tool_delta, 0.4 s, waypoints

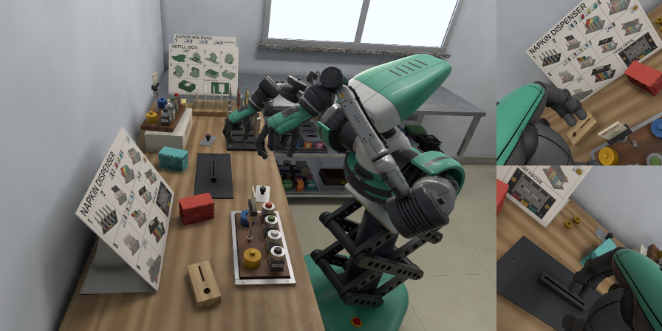R -1 579 1095, 0 100 -1, -99 0 -13, 25, tips 15 27 124, 24 67 126, 7 67 125, -10 40 66, -21 39 60. L 102 420 742, -1 100 0, 99 1 11, 50, tips 15 -14 125, 24 -79 126, 6 -79 125, -10 -41 66, -22 -39 60. Base. Camera 751, 4 53 85, 100 -7 0

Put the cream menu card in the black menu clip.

R500500501500500500501t500500500i500500500m501500500r500500499l500500500 L500502495500500500499t500500500i500500500m500500500r500500500l500500500 B500500500
